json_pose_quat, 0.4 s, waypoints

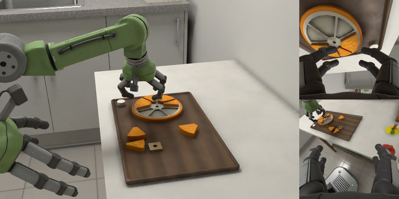R 332 -45 173, 53 57 -63, 65 -75 -13, 126, tips 18 -74 147, 18 74 147, -18 74 147, -18 -74 147. L 452 436 58, 7 44 -90, -99 15 0, 54, tips 18 35 135, 18 -36 135, -18 -34 134, -18 33 134. Camera 522 -519 518, -5 89 -45, 100 4 -2
{"right": {"position": [0.332, -0.045, 0.173], "rotation": [0.204, -0.855, -0.290, -0.377], "gripper": 0.126, "thumb": [0.018, -0.074, 0.147], "index": [0.018, 0.074, 0.147], "middle": [-0.018, 0.074, 0.147], "ring": [-0.018, -0.074, 0.147]}, "left": {"position": [0.452, 0.436, 0.058], "rotation": [0.173, -0.635, 0.738, 0.149], "gripper": 0.054, "thumb": [0.018, 0.035, 0.135], "index": [0.018, -0.036, 0.135], "middle": [-0.018, -0.034, 0.134], "ring": [-0.018, 0.033, 0.134]}}

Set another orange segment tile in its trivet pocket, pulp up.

{"left": {"position": [0.445, 0.282, 0.067], "rotation": [0.145, -0.681, 0.704, 0.143], "index": [0.018, -0.035, 0.135], "middle": [-0.018, -0.035, 0.134], "ring": [-0.018, 0.035, 0.135]}}
